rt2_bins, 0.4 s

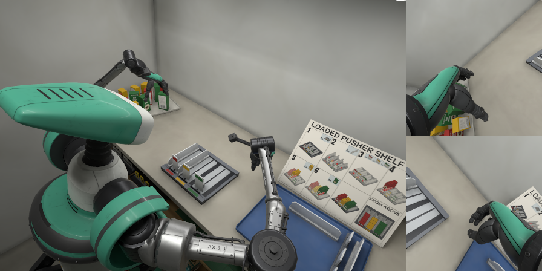R 580 -174 133, 3 3 -100, 91 40 4, 16, tips 15 32 124, 23 62 126, 6 63 125, -10 40 66, -21 39 60. L 481 377 228, 0 0 -100, -100 0 0, 96, tips 15 12 123, 21 -106 124, 4 -106 125, -13 -107 122, -28 -104 102. Base. Camera -44 -524 772, 55 58 -60, 75 -65 6

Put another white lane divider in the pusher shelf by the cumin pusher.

0 137 76 123 127 129 69 215 128 128 128 128 128 128 128 128 128 128 128 128 128 128 128 128 128 128 128 128 128 0 128 128 128 128 128 128 128 128 128 128 128 128 128 128 128 128 128 128
